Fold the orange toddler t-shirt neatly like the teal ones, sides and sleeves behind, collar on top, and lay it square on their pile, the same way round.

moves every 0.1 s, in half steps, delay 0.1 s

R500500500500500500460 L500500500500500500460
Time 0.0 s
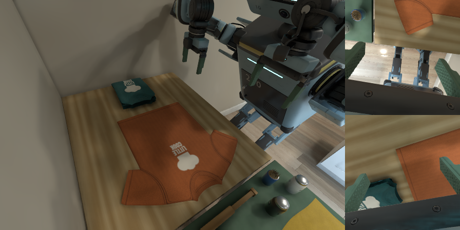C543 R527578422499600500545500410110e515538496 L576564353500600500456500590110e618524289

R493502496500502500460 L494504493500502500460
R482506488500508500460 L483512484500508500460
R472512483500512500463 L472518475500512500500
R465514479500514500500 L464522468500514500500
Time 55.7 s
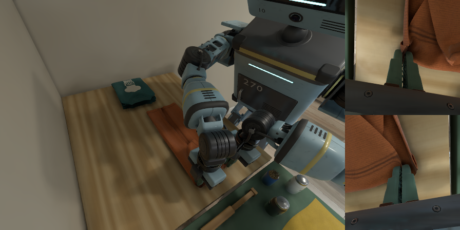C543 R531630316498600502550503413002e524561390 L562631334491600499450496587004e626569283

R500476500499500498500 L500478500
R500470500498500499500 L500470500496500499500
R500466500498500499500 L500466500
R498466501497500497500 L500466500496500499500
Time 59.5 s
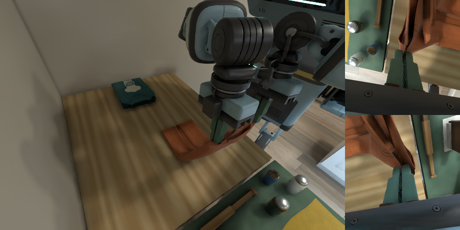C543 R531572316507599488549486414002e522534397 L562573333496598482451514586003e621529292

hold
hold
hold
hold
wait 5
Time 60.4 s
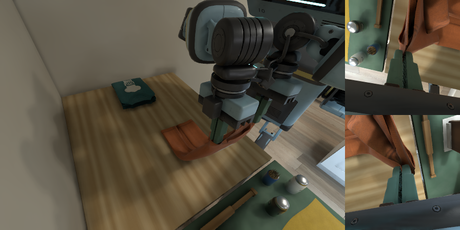C543 R531572316507599488549486414002e522534397 L562573333497598482451514586003e621529292

hold
hold
hold
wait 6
Le491518496
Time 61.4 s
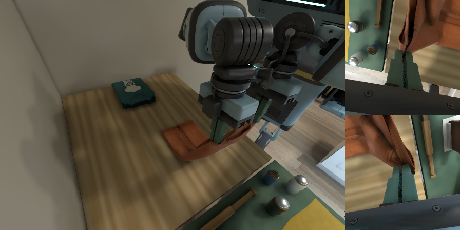C543 R531572316507599488549486414002e522534397 L562573333497598482451514586003e621529292

Le483538492
R499500498 L499500498e483546490
Le480544495
R500500500 L500502500e482540497
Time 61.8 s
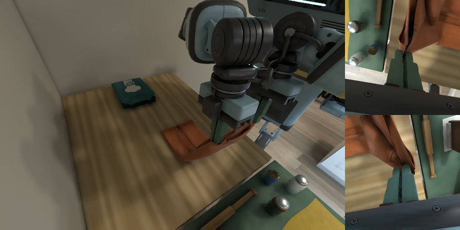C543 R531572316507599488549486414002e522534397 L562573333496598482451514586003e618536291

R499508504499500498500 L499510504498500501500
R497516505 L497516505
R496522507 L496522507e498502501
R494524508e486506510 L496526507
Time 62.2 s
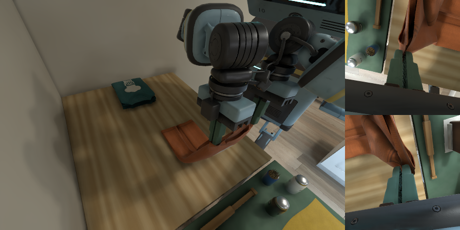C543 R530574316507599488549486414002e521535398 L561575334496598482451514586003e616542290

R494526510e485504513 L494526510
R494528514 L494528514
R488528518 L491528519
R487528522 L487526522
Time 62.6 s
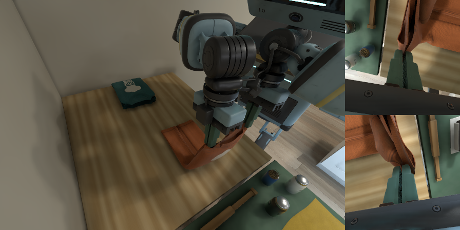C543 R529580319507599488549486414002e517536401 L560581337496598482451514586003e614543291

R485524527 L485524527
R482522532 L482522532
R479520537498500499500 L481520536498500499500
R480520539 L480520539
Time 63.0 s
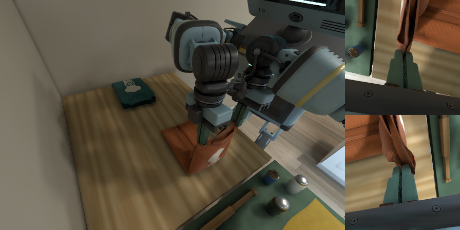C543 R525586325507599487549485414002e511538407 L556587343496598481451515586003e609546294

R478520539498500499500 L478520539498500499500
R478522539498500499500 L478522539498500499500
R478524539497500497500 L478526539498500499500
R478528539497500497500 L478528539496500499500
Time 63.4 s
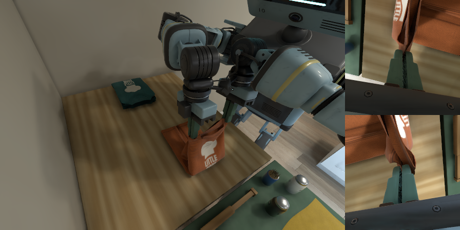C543 R521591334508599485549483414002e504541416 L552591352498598479451517586003e600547301

R477530537497500497500e476514542 L478528539496500499500
R479530537498500499500e479508545 L479530537498500499500
R481530536498500499500 L481532536498500499500
R481532534498500499500 L481534534497500497500
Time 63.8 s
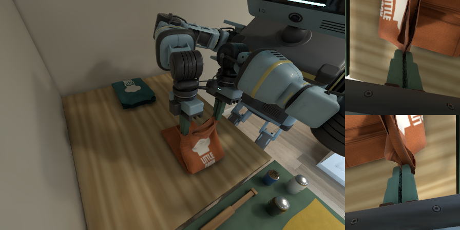C543 R516597343510598483548480415002e499544426 L547598360499597477451520585003e593549308

R481534534498500499500 L481536534
R480534533498500499500 L480534533498502499500
R481534530498500499500 L484534531
R483536530498500499500 L485534529498500501500
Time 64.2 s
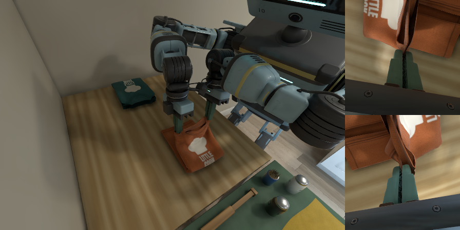C543 R512605350511598481548478415002e495548435 L543606368500597475452522585003e586553316

R485534527 L485532527e481512530
R486532525 L484532525498500499500e483510530
R489530522499500498500 L487532522e487510527
R489530520498500499500 L489530522e488514524
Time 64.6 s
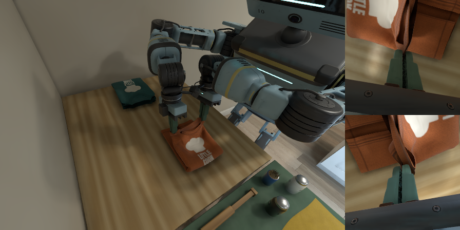C543 R509612356512597480548477415002e493553442 L539613373501596473452524584003e582556323

R488530518 L491530519
R490528517 L492528515498500499500
R493524512498500499500 L493524512
R495524512 L495522512
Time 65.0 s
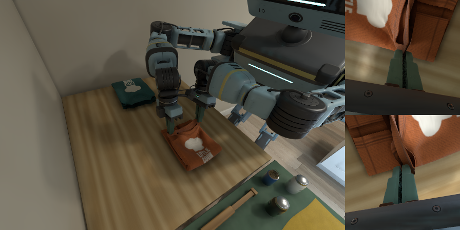C543 R506618360512597479548475416002e492556446 L537619377501596472452525584003e580560328

R494520510 L494520510
R496514507 L496516507499500498500e495520512
R497508503 L497508505e498516507
hold
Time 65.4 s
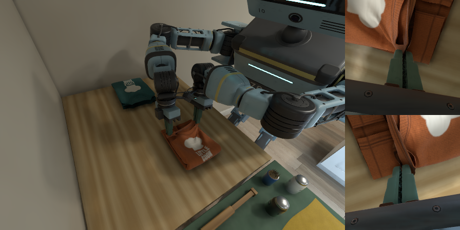C543 R505623362513597478548475416002e492559449 L536623379502596472452526584003e579563331

L500500500
hold
hold
hold
R497506505498502499500 L502506501
